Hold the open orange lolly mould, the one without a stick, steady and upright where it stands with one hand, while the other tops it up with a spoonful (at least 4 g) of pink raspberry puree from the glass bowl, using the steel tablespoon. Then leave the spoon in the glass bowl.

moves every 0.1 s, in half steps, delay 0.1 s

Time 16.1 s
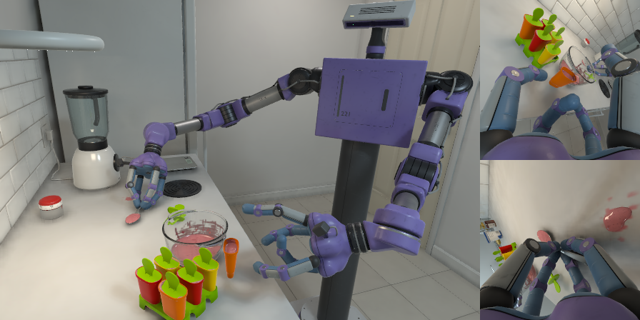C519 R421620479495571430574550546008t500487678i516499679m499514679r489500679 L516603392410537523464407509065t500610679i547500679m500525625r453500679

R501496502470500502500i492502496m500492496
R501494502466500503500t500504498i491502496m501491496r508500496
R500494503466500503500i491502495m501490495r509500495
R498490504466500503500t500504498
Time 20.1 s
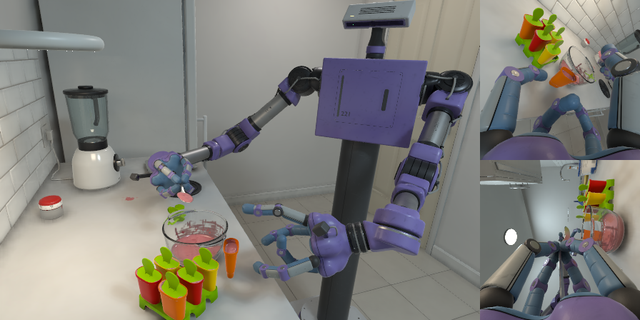C519 R460586447541486410569570520005t500487678i514499677m499512678r491501678 L516603392410537523464407509065t500610679i547500679m500525625r453500679

hold
hold
Rt500505497i497498499
hold
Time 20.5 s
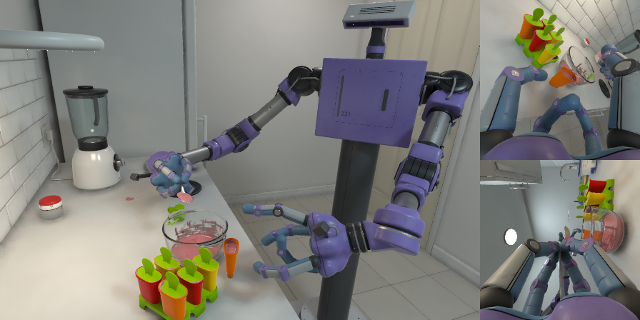C519 R460586447541486410569570520005t500487678i514499677m499512678r491501678 L516603392410537523464407509065t500610679i547500679m500525625r453500679

hold
R502498496505500503500 L490508506502496506500
R504496489512500505500 L479516512503492513500
R509492482521500509500 L474522516504488517500
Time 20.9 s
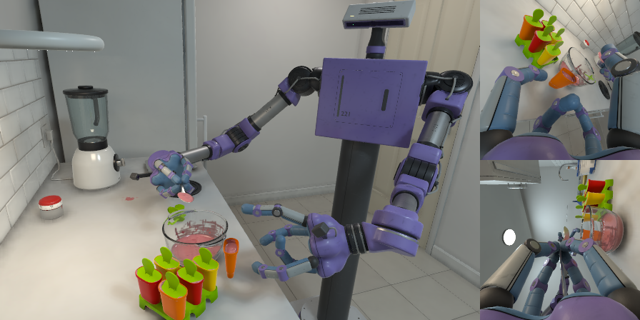C519 R460586446541489410567570522005t500487678i514499678m499512678r491501678 L514604393409534522467406508065t500610679i547500679m500525625r453500679

R509490477527500511500 L474518516504488517500
R512486474533500514500 L472520516502492512500
R512488471534500516500t500505497i495498498m499497498r506499497 L468518514
R512490471534500516500t500506496i494498497m499496497r507499496 L468516514
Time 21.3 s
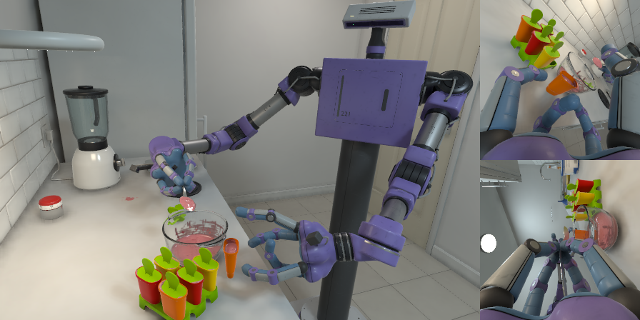C519 R463585441542510410561570536005t500487678i514499678m499512678r491501677 L508608396404525516476403504065t500610679i547500679m500525625r453500679

R514494470534500516500 L470512514
R514500467534500516500t500506497m500496498 L475508513
R514506464536500514500 L478502514
R515510462536500514500 L481500511
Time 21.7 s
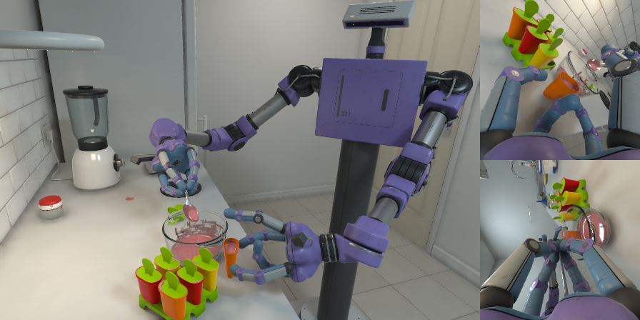C519 R466585435539536415554566553004t500487678i513499678m498511678r491501677 L502610399404525516476403505065t500610679i547500679m500525625r453500679

R516512460534500516500 L485502510
R516520460534500516500 L489502509
R518526459534500516500 L491500508
R518534459533500514500 L491498508
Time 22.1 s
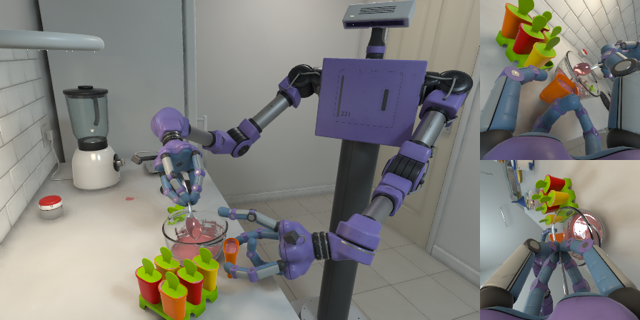C519 R469589427534559427547557567004t500488678i513499678m498511678r491501677 L499610401404525516476403505065t500610679i547500679m500525625r453500679

R517540462529500512500 L494498505
R512538471519500510500 L497498503
R509528482511500507500
R502518493505500503500t500505497i496497498m501498499r506499497
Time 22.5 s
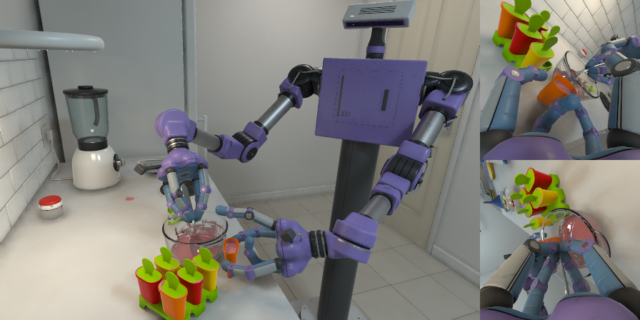C519 R472597421529573438543548576004t500488678i513499678m498511678r491501677 L498610402404525516476403505065t500610679i547500679m500525625r453500679

R500510497504500502500t500504498i497498499m501499500r504499498 L500500500
hold
Ri497498498m500499499
R500500500t500505497i496498498
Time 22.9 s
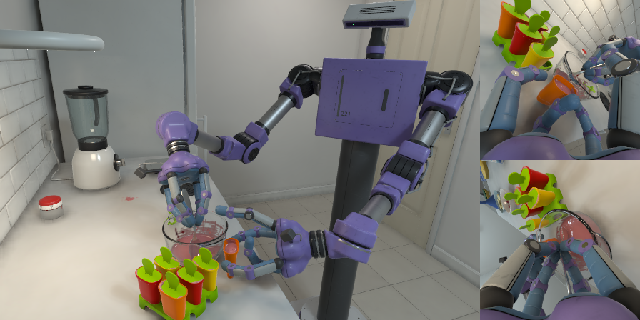C519 R473599420528574439542547578005t500487678i514499678m499512678r491501678 L498610402404525516476403505065t500610679i547500679m500525625r453500679

hold
hold
Li499500500r501500500
hold
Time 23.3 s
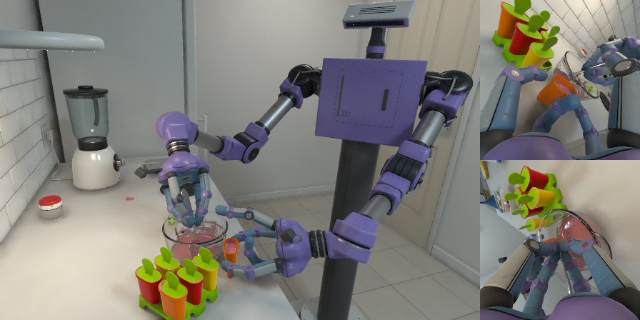C519 R473599420528574439542547577005t500488678i514499678m499512678r491501678 L498610402404525516476403505065t500610679i547500679m500525625r453500679

hold
Li499500500r501500500
hold
hold
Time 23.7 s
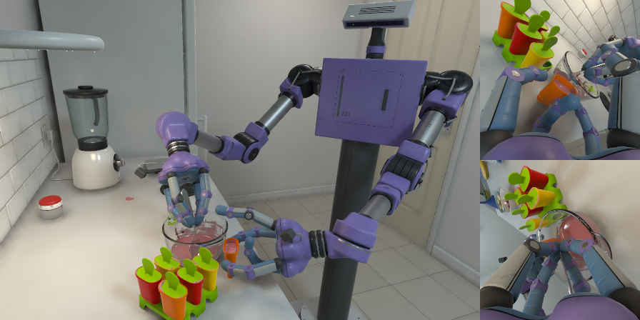C519 R473599420528574439542547577005t500488678i514499678m499512678r491501678 L498610402404525516476403505065t500610679i546500679m500525625r454500679

Li499500500r501500500
hold
hold
R502502496t500502499i498499499r502499499 Li499500500r501500500
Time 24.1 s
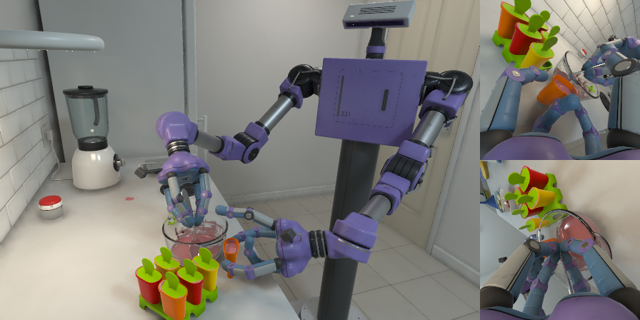C519 R473599420528574439542547577005t500488678i514499678m499512678r491501678 L498610402404525516476403505065t500610679i545500679m500525625r455500679

Rt500501500i499500500m500499500r501500500
R498496504493500498500t500498500i502500500m500502500r498500500
R491490521485500494500 Li499500500r501500500
R484488534482500491500m500502500
